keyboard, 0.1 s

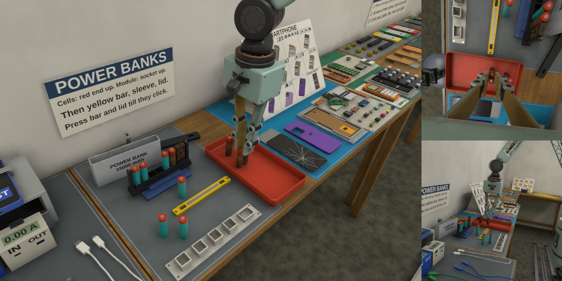R 104 516 652, 0 100 0, -66 0 75, 18. Camera 597, 2 61 79, 100 -3 0

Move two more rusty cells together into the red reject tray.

> z18
